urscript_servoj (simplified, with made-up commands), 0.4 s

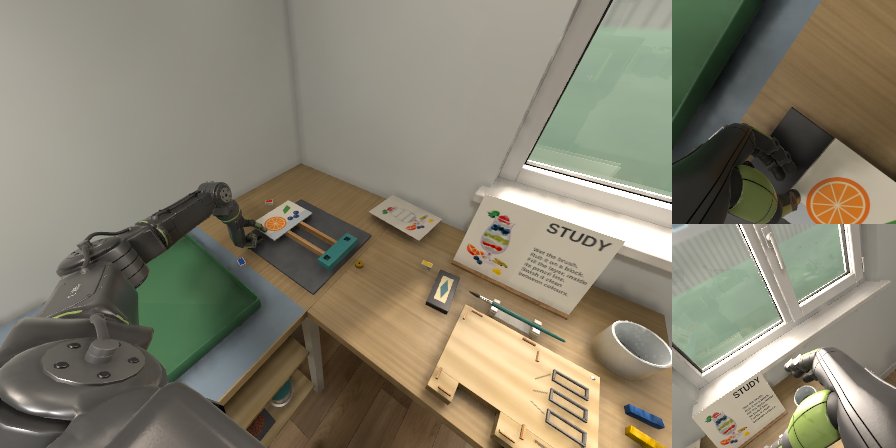R joints 68 90 -23 142 -107 84 -52, 391 -300 463, 67 50 -54, 57 -82 -5, 96, tips 15 -12 123, 21 106 124, 4 106 125, -13 107 122, -28 104 102. L joints 38 62 -39 58 81 -69 139, 518 552 41, 72 -34 -60, 55 -26 80, 16, tips 15 -31 124, 24 -62 125, 6 -62 126, -10 -40 66, -21 -39 60. Torso joints 450. Base. Head 29 41. Camera 95 41 627, 66 36 -66, 48 -88 0
right: servoj([1.1835, 1.5697, -0.3933, 2.4806, -1.8640, 1.4617, -0.9073])
right: rq_move(0)
right: set_thumb([0.015, -0.012, 0.123])
right: set_index([0.021, 0.106, 0.124])
right: set_middle([0.004, 0.106, 0.125])
right: set_ring([-0.013, 0.107, 0.122])
right: set_little([-0.028, 0.104, 0.102])
left: servoj([0.6702, 1.0889, -0.6760, 1.0166, 1.4063, -1.2061, 2.4294])
left: rq_move(212)
left: set_thumb([0.015, -0.031, 0.124])
left: set_index([0.024, -0.062, 0.125])
left: set_middle([0.006, -0.062, 0.126])
left: set_ring([-0.010, -0.040, 0.066])
left: set_little([-0.021, -0.039, 0.060])
set_torso([0.450])
set_base([0.000, 0.000, 0.0000])
set_head([0.5002, 0.7194])

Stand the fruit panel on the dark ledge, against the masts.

right: servoj([1.1844, 1.5708, -0.3925, 2.4817, -1.8626, 1.4616, -0.9067])
left: servoj([0.7596, 1.0067, -0.6921, 0.9016, 1.3525, -1.2292, 2.3949])
left: set_thumb([0.015, -0.031, 0.125])
left: set_index([0.024, -0.062, 0.126])
set_base([0.000, 0.000, 0.0001])
